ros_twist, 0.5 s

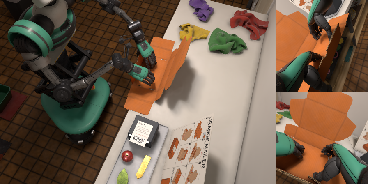R 559 -21 847, 9 31 -95, 100 -3 8, 73, tips 17 4 125, 21 92 125, 4 92 125, -13 93 122, -27 94 107. L 515 99 819, 0 8 -100, -82 57 5, 96, tips 16 8 123, 21 -106 124, 3 -110 125, -12 -107 122, -28 -104 102. Base. Camera 818 -864 2073, -18 51 -84, 94 34 0

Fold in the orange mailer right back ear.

right_twist: {linear: {x: 0.040, y: -0.183, z: 0.000}, angular: {x: 0.29, y: -0.01, z: 0.00}}
right_gripper: {position: 0.075}
right_thumb: {thumb_x: -0.002, thumb_y: -0.003, thumb_z: 0.000}
right_index: {index_x: 0.000, index_y: 0.000, index_z: 0.000}
right_middle: {middle_x: 0.000, middle_y: 0.000, middle_z: 0.000}
right_ring: {ring_x: 0.000, ring_y: 0.000, ring_z: 0.000}
right_little: {little_x: 0.000, little_y: 0.000, little_z: 0.000}
left_twist: {linear: {x: 0.000, y: 0.000, z: 0.000}, angular: {x: 0.00, y: 0.00, z: 0.00}}
left_gripper: {position: 0.096}
left_thumb: {thumb_x: 0.000, thumb_y: 0.000, thumb_z: 0.000}
left_index: {index_x: 0.000, index_y: 0.000, index_z: 0.000}
left_middle: {middle_x: 0.001, middle_y: 0.008, middle_z: 0.002}
left_ring: {ring_x: 0.000, ring_y: 0.000, ring_z: 0.000}
left_little: {little_x: 0.000, little_y: 0.000, little_z: 0.000}
cmd_vel: {linear: {x: 0.000, y: 0.000}, angular: {z: 0.000}}
